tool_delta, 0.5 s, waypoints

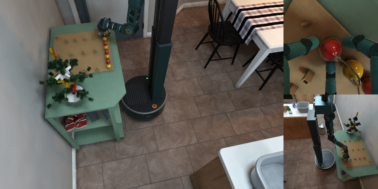R -324 1190 1401, -7 97 22, 39 23 -89, 45, tips 0 -31 152, 27 15 152, -27 15 152. Base. Camera 2048, 2 85 53, 100 -2 0

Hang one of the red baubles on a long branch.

R498496501435523500499t500500500i500500500m500500500
